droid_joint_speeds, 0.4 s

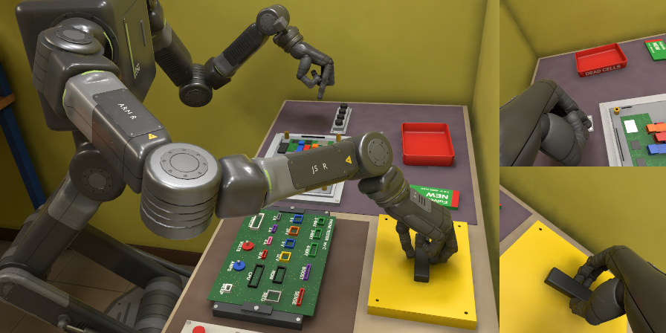R joints 67 51 -80 86 42 -58 63, 585 -327 25, 0 0 -100, 96 -27 -1, 21, tips 15 29 124, 24 65 126, 6 65 125, -10 43 56, -22 42 51. L joints 18 23 -2 119 39 -88 27, 461 191 101, -1 -41 -91, -100 2 0, 0, tips 21 -44 81, 17 -48 125, 6 -44 74, -10 -40 66, -23 -38 60. Torso joints 271. Base. Camera 362 -992 636, -7 85 -53, 99 2 -10

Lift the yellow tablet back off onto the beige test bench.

[0.10, 0.05, 0.06, 0.10, 0.10, -0.14, -0.07, 0.67, 0.000, -0.015, 0.001, 0.001, 0.018, 0.000, 0.000, 0.015, 0.001, 0.000, -0.003, 0.003, -0.001, -0.002, 0.002, 0.00, 0.00, 0.00, 0.00, 0.00, 0.00, 0.00, 1.00, 0.000, 0.000, 0.000, 0.000, 0.000, 0.000, 0.000, 0.000, 0.000, 0.000, 0.000, 0.000, 0.000, 0.000, 0.000, 0.000, 0.000, 0.000, 0.000]
